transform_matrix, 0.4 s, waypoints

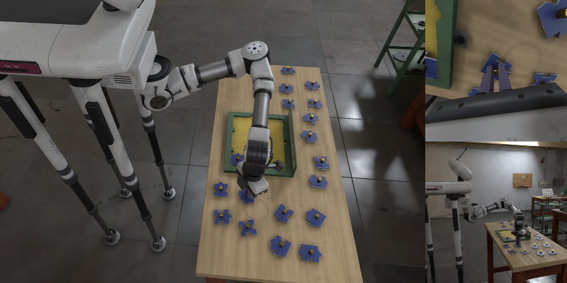R 583 -259 22, 0 0 -100, 54 -84 0, 11. Base. Camera 510 -759 916, -6 62 -78, 100 9 0
matrix: 0.840 0.542 -0.003 0.583 0.542 -0.840 -0.004 -0.259 -0.005 0.002 -1.000 0.022; gripper: 0.011
base: 0.000 0.000 0.000

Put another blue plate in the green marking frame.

matrix: 0.960 0.280 -0.004 0.584 0.280 -0.960 -0.003 -0.245 -0.005 0.002 -1.000 0.044; gripper: 0.000
